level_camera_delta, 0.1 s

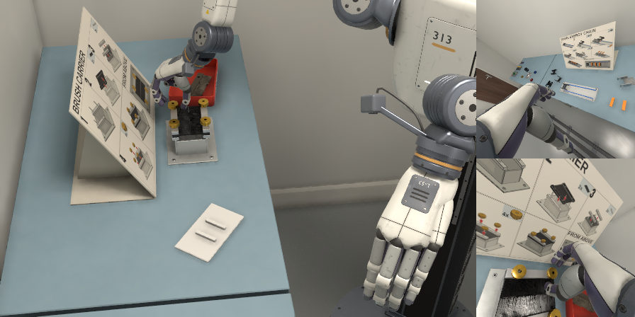R -168 1040 1377, 0 100 0, -94 0 34, 41, tips 15 19 124, 24 75 125, 6 75 126, -10 40 65, -22 40 57. L 192 713 596, 0 100 0, 52 0 85, 96, tips 15 12 123, 21 -106 124, 4 -106 125, -13 -107 122, -28 -104 102. Camera 1998, -1 66 75, 100 1 0

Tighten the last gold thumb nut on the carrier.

R500491500t500499500i500501500m500500500r500500501l501500502 L500500500500500500500
